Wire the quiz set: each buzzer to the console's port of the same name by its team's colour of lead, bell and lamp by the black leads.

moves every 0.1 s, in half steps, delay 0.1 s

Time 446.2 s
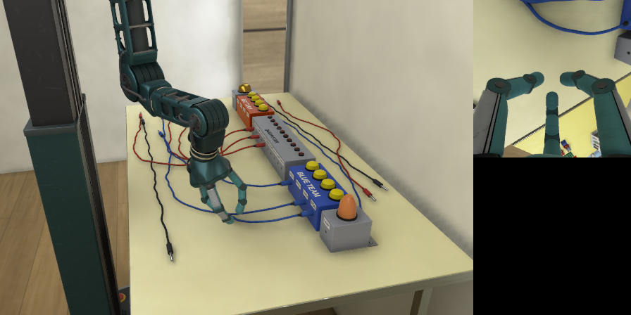C527 R491640455539591489576461448026t500478653i519511652m482511653e441576504

R409500474491440515500
R417500476492442521500
R423502480492444525500
R433504483493446528500
R446508489492452533500
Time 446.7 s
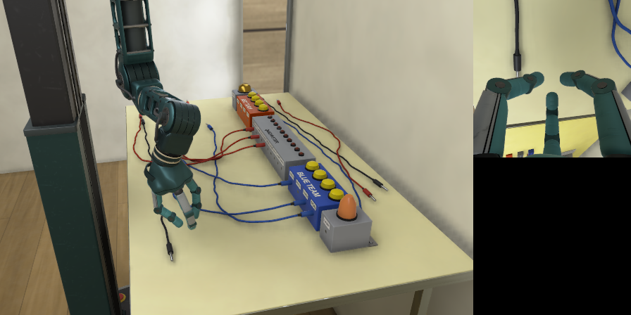C527 R466640450524597501597476501027t500478653i519511652m481511653e438576508

R460514493494460534500
R474520496495470532500
R486520496496480526500
R494514499498488515500
R498506499499496506500
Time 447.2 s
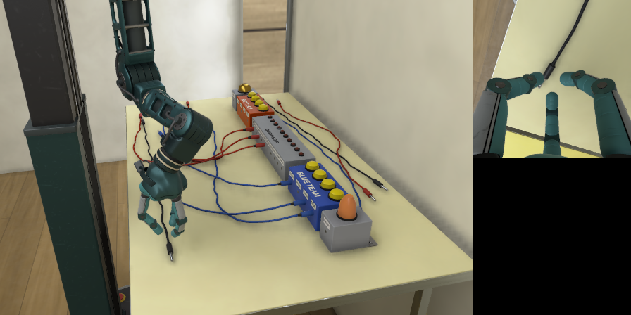C527 R459644449500600500597500526027t500478653i519511652m481511653e439576507

hold
hold
R503524507499502497500
R505546508
R503550507
